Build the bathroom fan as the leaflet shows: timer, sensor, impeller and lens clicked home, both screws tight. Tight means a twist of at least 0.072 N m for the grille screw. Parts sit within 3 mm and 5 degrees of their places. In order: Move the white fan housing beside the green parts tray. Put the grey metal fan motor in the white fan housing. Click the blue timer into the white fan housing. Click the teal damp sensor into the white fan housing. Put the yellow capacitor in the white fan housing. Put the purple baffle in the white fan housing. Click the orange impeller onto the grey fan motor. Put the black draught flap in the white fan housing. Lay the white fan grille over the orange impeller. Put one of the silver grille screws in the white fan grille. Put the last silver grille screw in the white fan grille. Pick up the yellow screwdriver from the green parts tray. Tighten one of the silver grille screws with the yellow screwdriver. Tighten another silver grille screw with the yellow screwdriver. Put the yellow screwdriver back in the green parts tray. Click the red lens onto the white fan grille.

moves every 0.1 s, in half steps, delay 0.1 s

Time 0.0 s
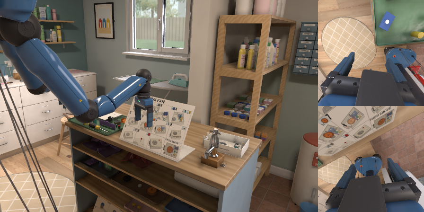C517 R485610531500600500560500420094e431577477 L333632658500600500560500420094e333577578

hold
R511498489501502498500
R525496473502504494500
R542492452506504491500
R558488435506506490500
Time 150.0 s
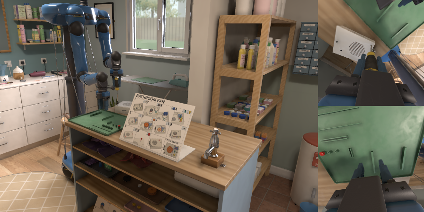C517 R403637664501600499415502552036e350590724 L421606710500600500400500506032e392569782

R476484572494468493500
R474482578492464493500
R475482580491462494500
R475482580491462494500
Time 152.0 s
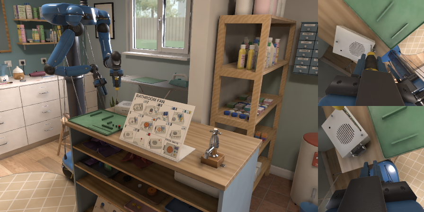C517 R395630729545586477435513425014e295575712 L421606710500600499400500506032e392569782

R560512522482472485500
R575510523482472485500
R586506527482472485500
R595502531481474484500
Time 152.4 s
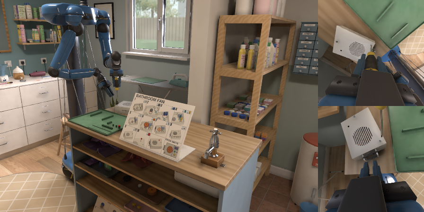C517 R411632734559577477454509411014e304580714 L421606710500600500400500506032e392569782

R598502530481476484500
R585508525484480485500
R565516519487486489500
R536524512492492493500
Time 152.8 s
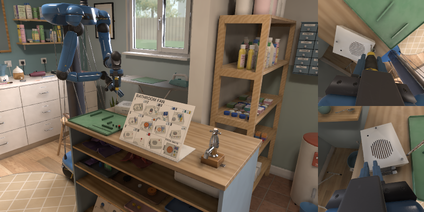C517 R430634740571567477469501405014e316586720 L421606710500600499400500506032e392569782

R511526504
R500516500500498500500
hold
R497500501
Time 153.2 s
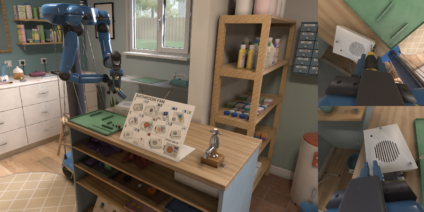C517 R431638740572566478471500404014e317587720 L421606710500600500400500506032e392569782

hold
R500502500 L499500502
R500506500 L500506506
R500510500 L498514510
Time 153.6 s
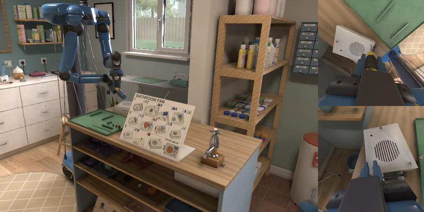C517 R431638740572566478471500404014e318587720 L421607711500600500400500506032e392570782

R499510502 L498514510
R499512502 L499510504
R500512500 L500508500
R500512500 L500508500
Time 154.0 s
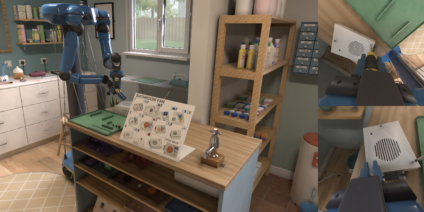C517 R431641740572566478471500404014e318587721 L420610712500600499400500506032e391571784

R500512500 L499508502
R499510502 L499506502
L499506502
hold
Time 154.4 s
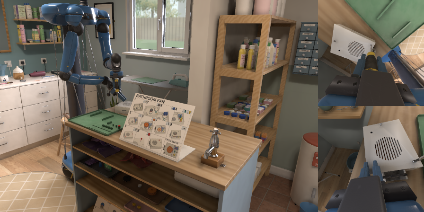C517 R431642741572565478471500404014e318587721 L420610712500600499400501506032e391571784

L500506500502500501500
R499508497501502503500
hold
hold
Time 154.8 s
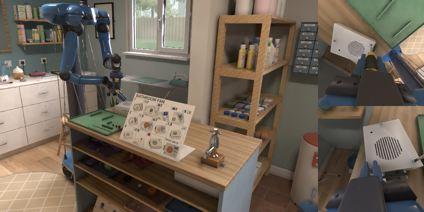C517 R431642741572566478470500405014e319587721 L420611712501600500400501506032e391571784

L500504500499516502500
L502506501499536502500
L502506501499566502500
L500506500500592500500
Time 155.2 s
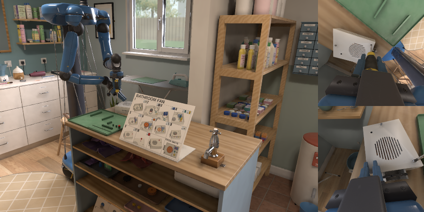C517 R431642741572566478470500405014e319587721 L421611712500600500406500533032e391571784

L501506498500604500500
L500506500500606500500
L503506499499606502500
L498506499500608500500
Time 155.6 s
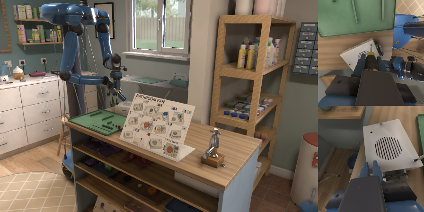C517 R431642741572566478470500405014e319587721 L421611712500600500457500590032e391571784

L499504497500608500500
L499504497500600500500
L501504498499562502500
L501504498499522502500
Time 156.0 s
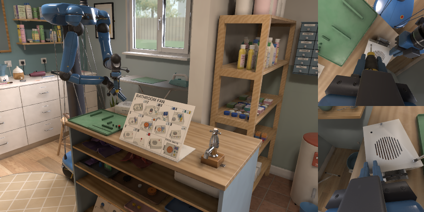C517 R431642741572566478470500405014e319587721 L420611712501600500522500597032e391571784

hold
hold
L503500499499496502500
L503496499499490502500
